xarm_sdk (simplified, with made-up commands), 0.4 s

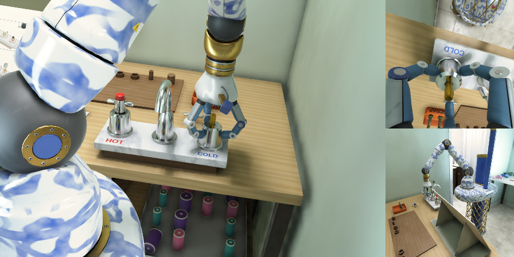R 444 -193 923, 0 0 -100, 26 96 0, 43, tips 0 -31 132, 25 13 133, -25 14 133. Base. Camera -282 -191 1372, 85 4 -52, 11 -99 10
arm.set_servo_cartesian([443.6, -193.0, 923.3, 179.9, -0.1, 164.7])
arm.set_gripper_position(258)
arm.move_thumb(0.0, -31.4, 132.2)
arm.move_index(25.1, 13.3, 132.6)
arm.move_middle(-25.4, 13.9, 132.8)
base.move(0.0, 0.0, 0.0)

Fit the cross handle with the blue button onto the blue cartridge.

arm.set_servo_cartesian([443.6, -193.1, 962.3, 180.0, -0.1, 164.7])
arm.set_gripper_position(357)
arm.move_thumb(0.0, -37.1, 138.7)
arm.move_index(33.5, 18.6, 139.5)
arm.move_middle(-32.9, 19.3, 139.7)
base.move(0.0, 0.1, 0.0)
